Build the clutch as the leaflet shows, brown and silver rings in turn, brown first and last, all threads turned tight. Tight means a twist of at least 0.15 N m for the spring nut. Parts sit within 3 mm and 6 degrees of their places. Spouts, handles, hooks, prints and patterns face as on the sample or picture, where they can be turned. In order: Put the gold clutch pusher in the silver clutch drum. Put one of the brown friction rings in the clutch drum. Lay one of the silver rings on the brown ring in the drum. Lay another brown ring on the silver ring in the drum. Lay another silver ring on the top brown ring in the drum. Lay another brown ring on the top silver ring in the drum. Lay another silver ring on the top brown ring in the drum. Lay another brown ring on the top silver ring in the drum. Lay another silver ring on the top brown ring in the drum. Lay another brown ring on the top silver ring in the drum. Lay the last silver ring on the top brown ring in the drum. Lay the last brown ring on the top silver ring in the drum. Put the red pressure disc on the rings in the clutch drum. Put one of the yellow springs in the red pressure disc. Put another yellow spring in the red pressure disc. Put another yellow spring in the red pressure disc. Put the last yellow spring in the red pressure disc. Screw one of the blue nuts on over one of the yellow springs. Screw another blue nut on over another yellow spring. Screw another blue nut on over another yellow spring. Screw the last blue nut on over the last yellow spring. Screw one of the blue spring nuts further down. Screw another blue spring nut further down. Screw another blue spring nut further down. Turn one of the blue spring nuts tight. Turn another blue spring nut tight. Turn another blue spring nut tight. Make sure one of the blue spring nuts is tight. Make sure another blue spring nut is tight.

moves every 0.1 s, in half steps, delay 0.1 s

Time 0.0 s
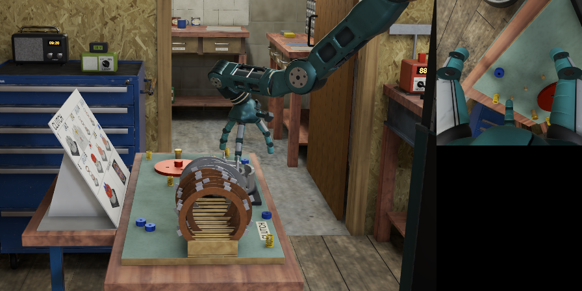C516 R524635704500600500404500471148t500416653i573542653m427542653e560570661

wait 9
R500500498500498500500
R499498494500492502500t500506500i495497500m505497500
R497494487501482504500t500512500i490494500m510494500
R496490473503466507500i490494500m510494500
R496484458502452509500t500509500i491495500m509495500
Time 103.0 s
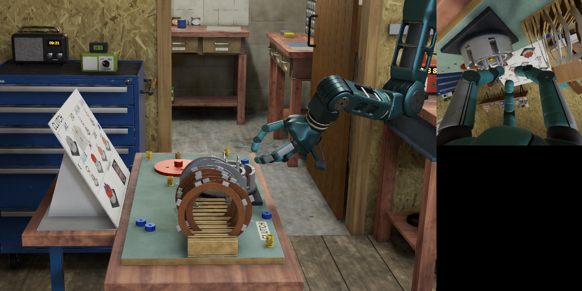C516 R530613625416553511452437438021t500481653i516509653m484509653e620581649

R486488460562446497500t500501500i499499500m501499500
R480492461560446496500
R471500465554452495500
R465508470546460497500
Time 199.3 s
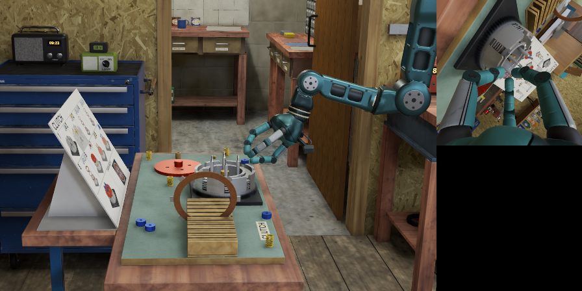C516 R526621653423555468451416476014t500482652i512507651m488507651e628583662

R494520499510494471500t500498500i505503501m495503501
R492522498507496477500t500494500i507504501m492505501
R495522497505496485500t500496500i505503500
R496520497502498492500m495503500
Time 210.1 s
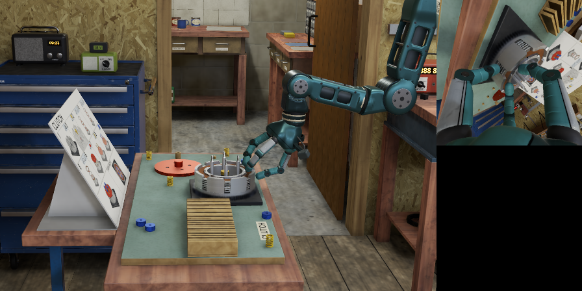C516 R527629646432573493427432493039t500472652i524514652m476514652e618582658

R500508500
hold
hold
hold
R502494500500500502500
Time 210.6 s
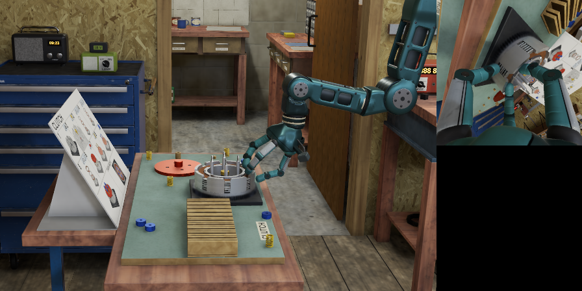C516 R527630646432573493427432493040t500472652i525514652m476514652e618582659

R504486503501498506500
R509474508504492511500
R513466517507482514500
R516466530516466513500
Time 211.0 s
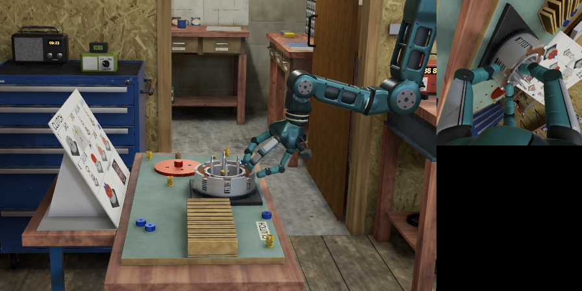C516 R528626647429569492431428489040t500472652i525514652m476514652e621582659

R512470541524450513500
R502482549531438509500
R493494552534434503500
R483504552537430500500
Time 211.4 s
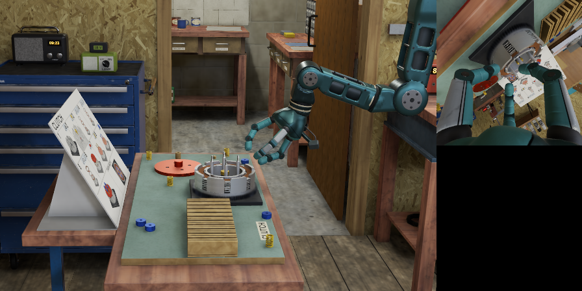C516 R530621655429567477448429454040t500472652i525514652m476514652e626583661

R477508550537430498500
R473508550538428496500
R474510548538428496500
R471510549538428496500
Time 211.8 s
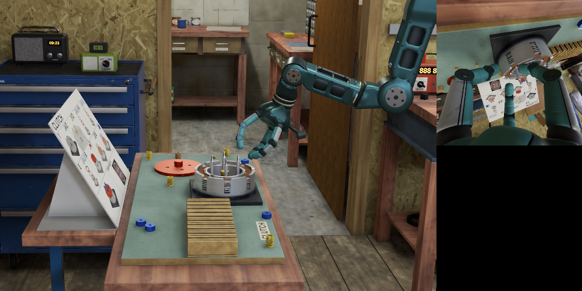C516 R525623665447576463480446418040t500472652i525514652m476514652e618582663

R469512549538428494500
R467512548538428494500
R467512548539428492500
R467512548539428492500
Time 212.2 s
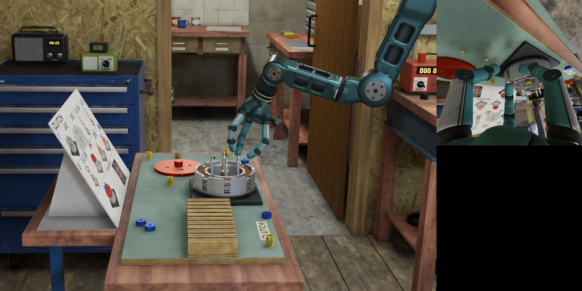C516 R520626676470588463525470408040t500472652i525514652m476514652e607578667

R467512548540428492500
R470512547540428492500
R470510547539430492500
R471510543536436493500
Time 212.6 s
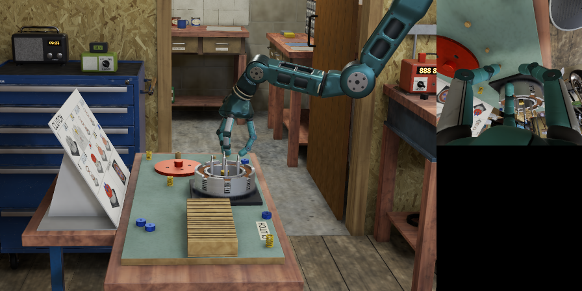C516 R513628686491597479568491427040t500472652i525514652m476514652e596574670

R476510538532444494500
R482508527523458497500
R488504516515472497500
R496502507508486500500
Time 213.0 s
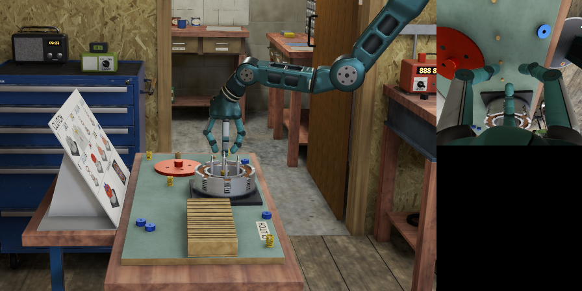C516 R509630694500600497589499454040t500472652i525514652m476514652e589570672

R500500502
hold
hold
B501500500
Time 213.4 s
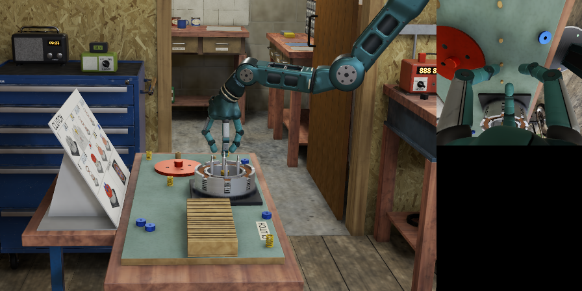C516 R509630694500600500591500458040t500472652i525514652m476514652e589569672

B509500500
B523500500
B539500500
B551500499
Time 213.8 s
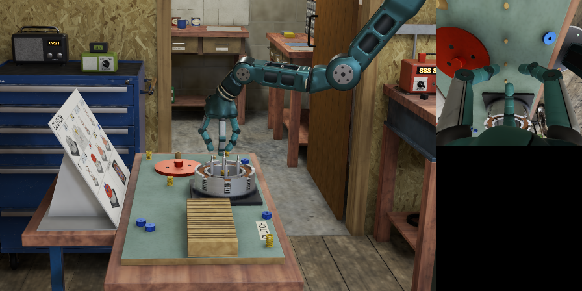C516 R504629694499600500591501458040t500472652i525514652m476514652e585569672

B556500499
B554500499
B546500499
B533500499
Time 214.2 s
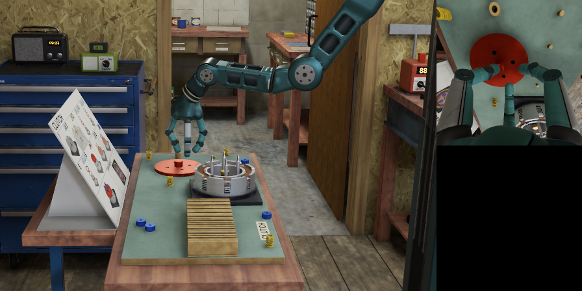C516 R479631695500600500591500458040t500472652i525514652m476514652e563569672

B516500500
hold
hold
hold
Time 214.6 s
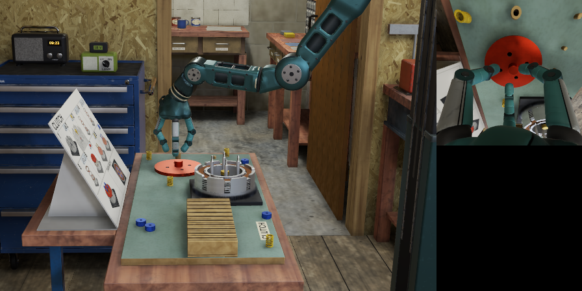C516 R474631695500600500591500458040t500472652i525514652m476514652e554569672

hold
hold
hold
hold
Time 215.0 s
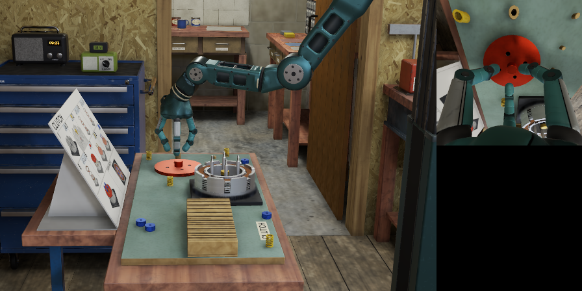C516 R474630695500600500591500458040t500472652i525514652m476514652e555569672

hold
R502502498
R500510498
R498520500500498500500
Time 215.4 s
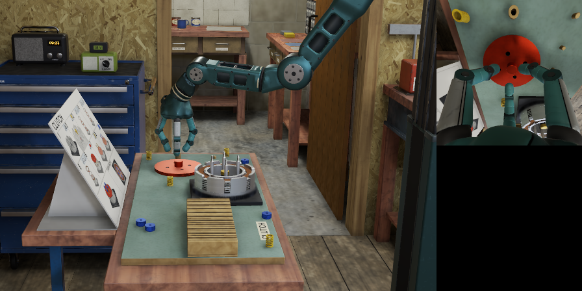C516 R475631695500600500591500458040t500472652i525514652m476514652e555569672

R496528499
R498530500
R500526498t500503500i498499500m502499500
R500518500t500508500i493496500m507496500
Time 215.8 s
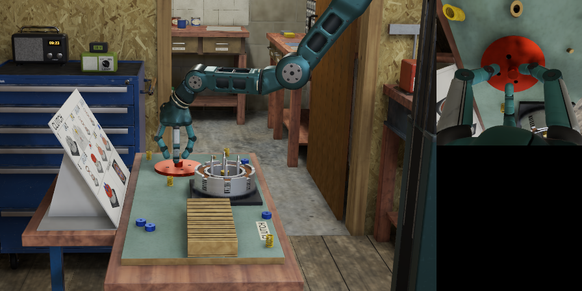C516 R474636695500600500591500458040t500472652i525514652m476514652e554569673

R500512500t500503499i496498499m504498499
Rt500513494i483490492m517490492
R500502500t500503500i498499500m502499500
Ri503501501m498501501
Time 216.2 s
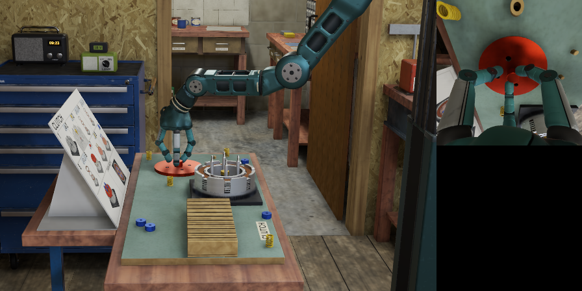C516 R474639695500600500591500458023t500481649i518510651m482510651e554569673

Ri503502502m497502502
Rt500503499i492496497m508496497
Rt500517491i476486486m524486486
Rt500527483i464479473m535480473
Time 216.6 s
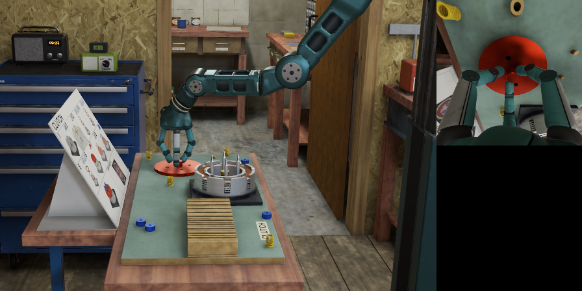C516 R474639695500600500591500458023t500482651i518511652m482510652e554569673

Rt500524484i464479471m536479471
Rt500518489i466480473m534480473
Rt500514492i465480472m535480472
Rt500510494i472484481m528484481
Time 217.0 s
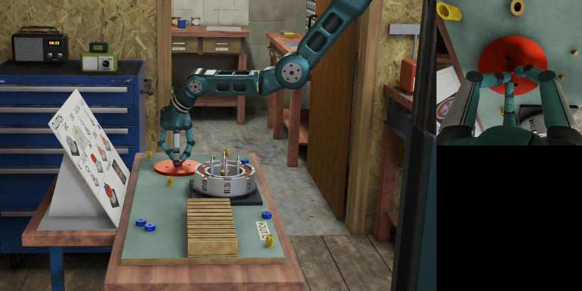C516 R474639695499600500591501458013t500494644i517510651m484509651e554569673

Rt500503498i490494495m510494495
Rt500499500i501500500m499500500
Rt500498500
Rt500498500i501501499m499501499
Rt500497500i501501499m499501499
Rt500496501i502501500m498501500
Rt500496501i502501500m498501500
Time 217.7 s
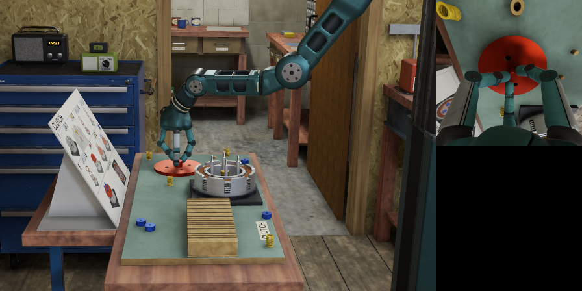C516 R474639695500600500591500458018t500493644i519511651m481511651e554569673

Rt500497501
Rt500496502i501500500
Rt500492505i501500501m499501501
Rt500489506i501501501
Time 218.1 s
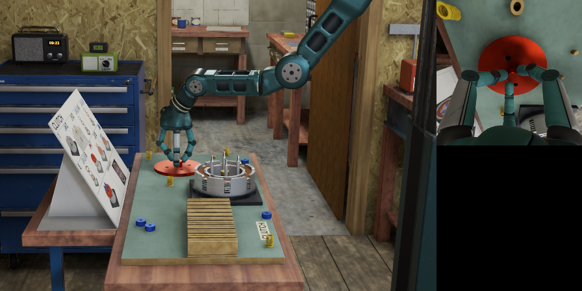C516 R474639695500600500591500458024t500487646i521512651m479512651e554569673

Rt500490505m498501501
Rt500493503
R500502500t500496501
R498504500t500497501
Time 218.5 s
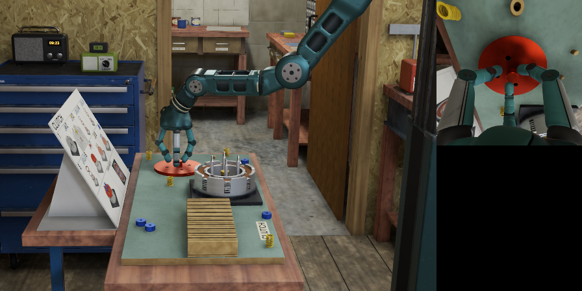C516 R474639695500600500591500458033t500476652i522513652m478513652e554569673

R498504502t500501500i498499500m502499500
R498504502t500504500i496498500m504498500
R498504502t500504500
Rt500504500i496498500m504498500
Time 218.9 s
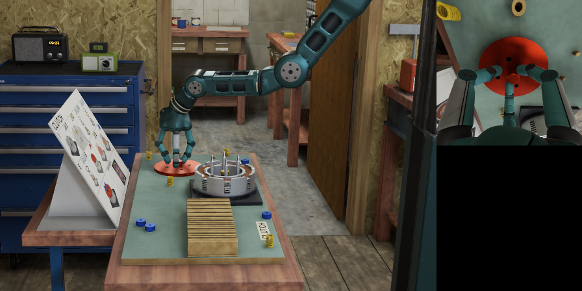C516 R474640695500600500591500458030t500477652i520512652m480512652e553568673

Rt500504500i501500500m504498500
Rt500504498i493496497m507496497
Rt500511494i482490490m518490490
Rt500519489i472484482m527484481
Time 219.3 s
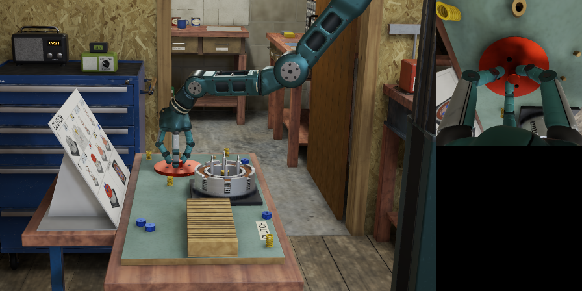C516 R474640695500600500591500458024t500482651i519511652m482510652e553568673

Rt500518489i470483479m529483479
Rt500511494
hold
hold
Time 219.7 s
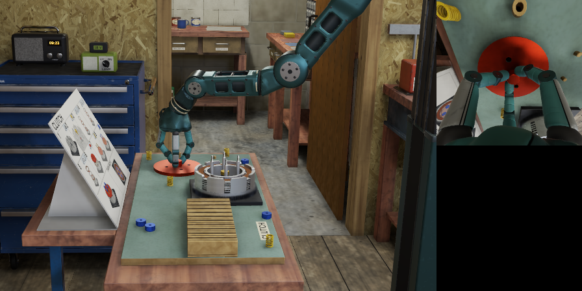C516 R474640695500600500591500458016t500491646i517510651m483510651e553568673

hold
R500494500
R500488500
R500480500
R500474498t500509495m529484480
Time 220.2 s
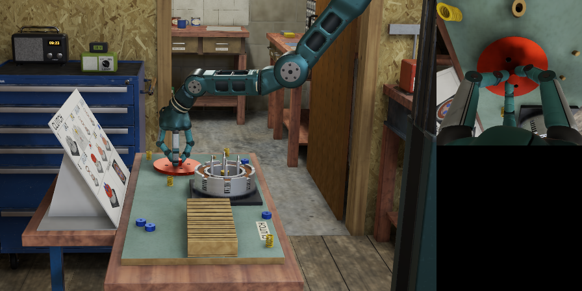C516 R474638695500600500591500458015t500491646i517510651m483510651e553568673

R500476498m529484480
R500482500i470484480m529484480
Ri470484480m529484480
Ri470484480m529485480
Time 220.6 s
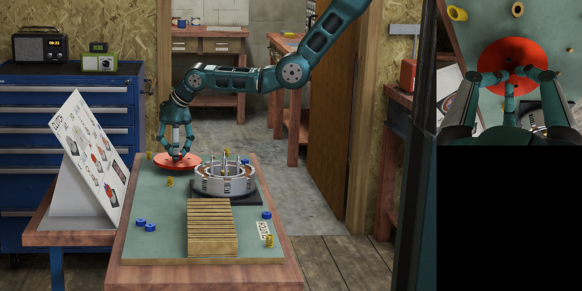C516 R474634695499600500591500458015t500491646i517510651m483510651e554569673

R500498500i470484480m529485480
Ri470484480m529485480
Ri470484480m529485480
Ri470485480m529485480
R500494500i470485480m529485480
R500490500i470485479m529485479
R506478493i470485479m530485479
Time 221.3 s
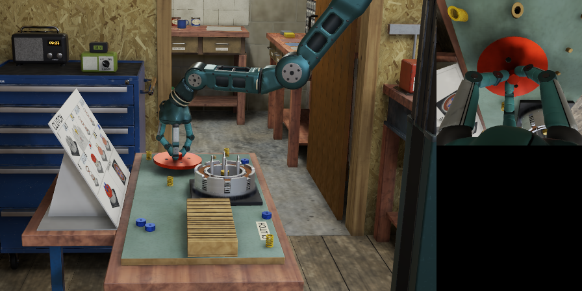C516 R474634695500600500591500458015t500491646i517510651m483510651e554569673

R512462482500504498500i470485479m530485479
R522446462500508498500i470485479m530485479
R537436442500512498500i470485479m530485479
R549430424500514498500i470485479m530486479
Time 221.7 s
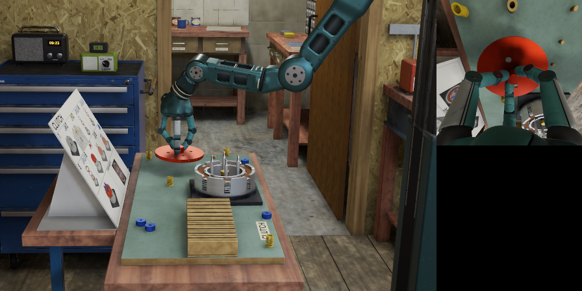C516 R476627691500600500590500456015t500491646i517510651m483510651e556571670

R559428412501514496500i470485479m530486479
R565430403500514498500i469485479m530486479
R570434400500516498500t500508495i469485479m530486479
R572444401498516498500i469485479m530486479
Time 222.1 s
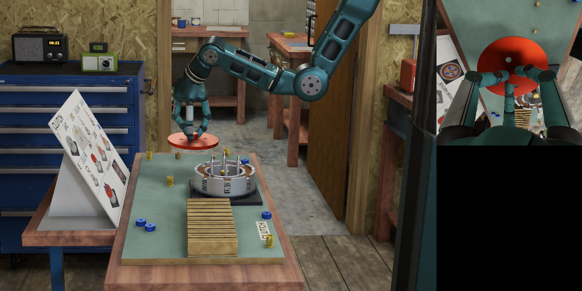C516 R487613674501600501585500447015t500491646i517510651m483510651e565575663

R572458401498516500500i469486479m530486479
R566482408498514500500i469486479m530486479
R556506420500512500500i469486479m530486479
R541524439500508500500i469486479m530486479
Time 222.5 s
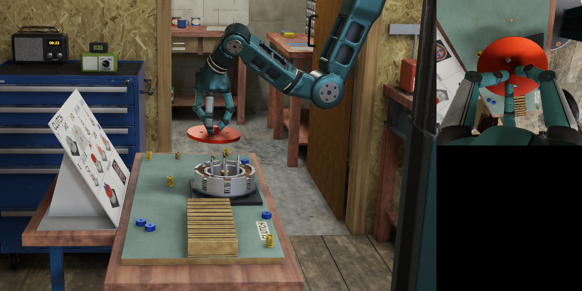C516 R501604654499600500579500438015t500491646i517510651m483510651e572578656

R526530463500506500500i469486479m530486479
R512524484i469486479m530486479
Ri469486479m530487480
R500502500498500498500i469486479m530487480
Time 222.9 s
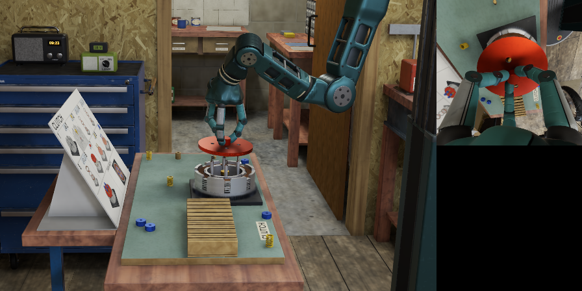C516 R508609645499600501576501435015t500491646i517510651m483510651e578580654

Rt500508496i469486479m530487480
Ri469486479m531487479
Ri469486479m531487479
R500500500498500498500i469486479m531487479
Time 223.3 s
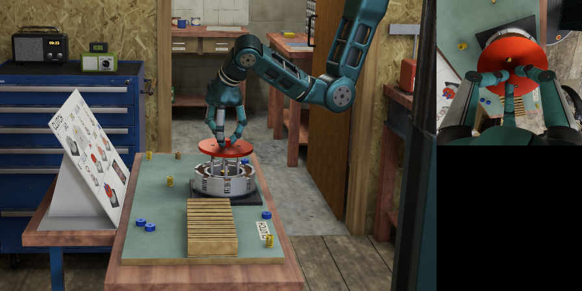C516 R508610645500600500576500435015t500491647i517510651m483510651e577580654

R500504502496498497500i468486479m531487479
R500510502497498495500i468486478m531487479
R500516502497498495500i468486478m531487479
R498518500i468486478m531487479
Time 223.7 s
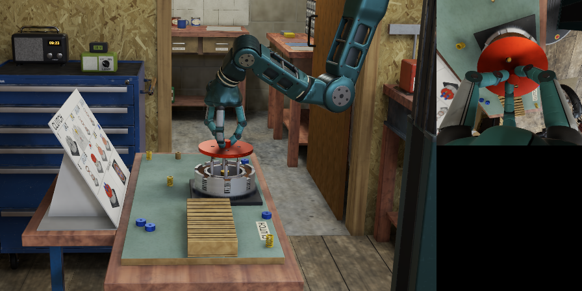C516 R508611645502600498576497435015t500491647i517510651m483510651e577580654

R500520500498500498500i468487478m531487479
R500522500i468487479m531487479
R500524500i468487479m531487479
R500524500i468487479m531487479
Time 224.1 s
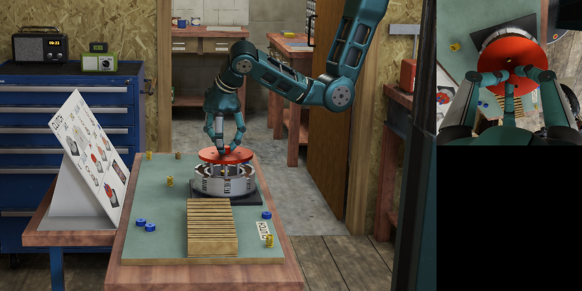C516 R507615645504600497576495436015t500491647i517510651m483510651e577580654

R500526500i468487478m531487479
R500528500i468487478m531487479
R500526500i468487478m531487479
R500522500t500507496i468487478m531487479
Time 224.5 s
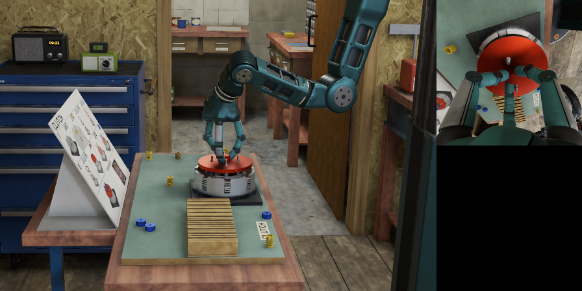C516 R507621645504600497576495436015t500491647i517510651m483510651e579580655

R502516500i468487478m531487479
R502508500i468487478m531487479
R500502500i468487478m531487479
R500500500i468487478m531487479
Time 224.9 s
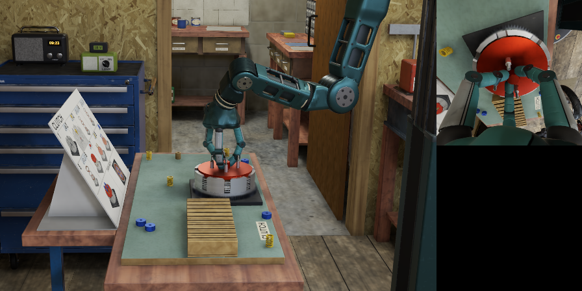C516 R507625645504600497576495436015t500491647i517510651m483510651e580581655

Ri468487478m532487479
Ri468487478m532487479
Ri467487478m532487479
R500500500t500504498i482493491m517493491
Rt500501500i499500500m501500500
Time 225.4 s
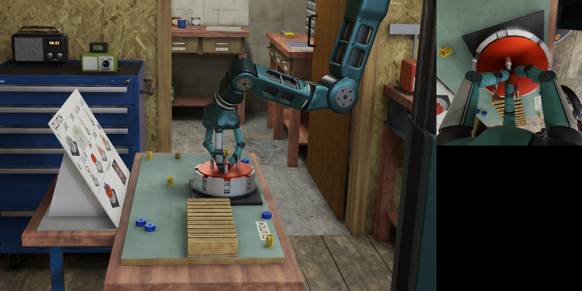C516 R507625645504600497576495436015t500491647i517510651m483510651e580581655

Rt500499500i501500500m499500500
Rt500498500i501501500m499501500
Rt500497499i501501499m499501499
Rt500497500i501501499m499501499
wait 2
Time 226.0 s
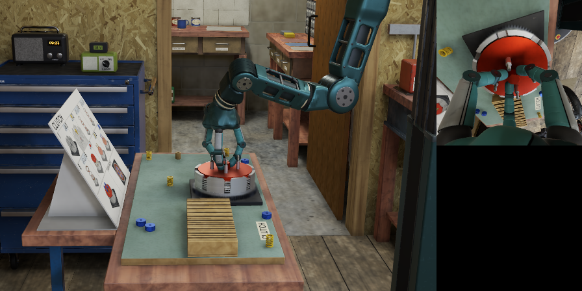C516 R507625645504600497576495436022t500487647i520512651m481511651e580581655

Rt500498501
Rt500493503i500500501m499501501
Rt500491504i501500501
Rt500492504m498501501
R500496500t500494503
R500488500
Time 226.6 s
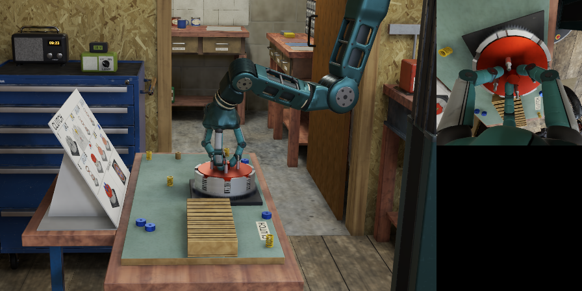C516 R507625645504600497576495436030t500479651i521512652m479512652e580581655

R500476500
R500464500t500499500i501500500
R493450503500498500500
R482442506500492500500
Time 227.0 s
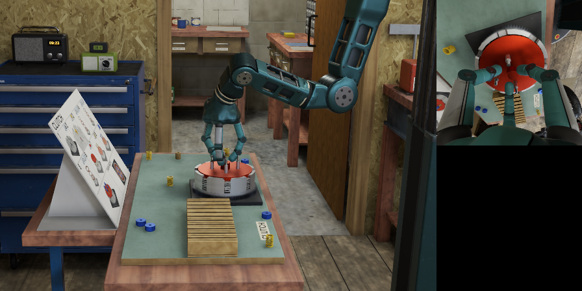C516 R507620645504600497576495436033t500475652i521512652m478512652e579580655

R462446515500486502500t500501500i499500500
R442460523502478502500t500507498i491495497m508495497
R424486531502470502500t500502500i499499500m501499500
R411512534502464502500t500505499i494497498m506496498
